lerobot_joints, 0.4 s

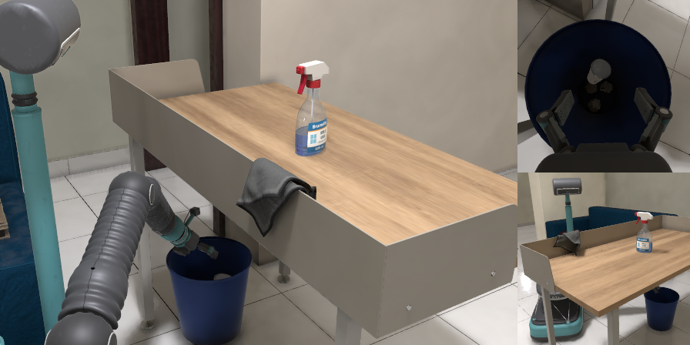R joints -93 68 65 -64 27 79, 117 834 303, 38 54 -75, 89 -43 15, 96. Torso joints 134. Camera 462 -866 1322, -9 92 -39, 99 10 1
{"j1.pos": -92.6, "j2.pos": 68.3, "j3.pos": 64.6, "j4.pos": -63.9, "j5.pos": 27.0, "j6.pos": 79.1, "grip.pos": 100, "t1.pos": 134.1}

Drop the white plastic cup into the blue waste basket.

{"j1.pos": -95.2, "j2.pos": 63.4, "j3.pos": 69.0, "j4.pos": -61.3, "j5.pos": 31.1, "j6.pos": 77.8, "grip.pos": 100, "t1.pos": 134.2}
